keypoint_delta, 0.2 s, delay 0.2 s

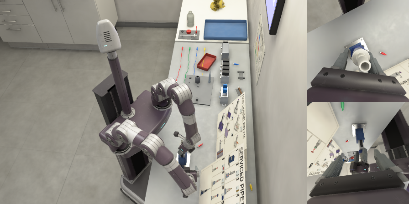R 34 1481 741, 1 66 75, -100 1 0, 94. L 26 1543 900, -24 94 24, 73 0 69, 55. Base. Camera 1707, -8 76 64, 99 10 0

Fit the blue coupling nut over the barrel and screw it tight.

R500500500500500501500500501 L515501542411498454535498408 B500500500
